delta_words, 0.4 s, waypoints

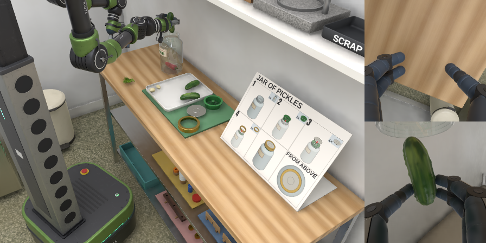R -64 655 1584, 27 17 95, -96 0 28, 29, tips 0 -24 146, 12 22 147, -12 22 147. L -333 856 1682, 23 96 -15, -65 4 -75, 60, tips 0 39 145, 12 -38 147, -12 -38 147. Base. Camera 934, 0 63 78, 100 1 0

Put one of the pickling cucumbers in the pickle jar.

R down 32 tipaway 0 close 15t500511497i500492498m500492498 L away 1 open 1t500500500i500500500m500500500 B500500500
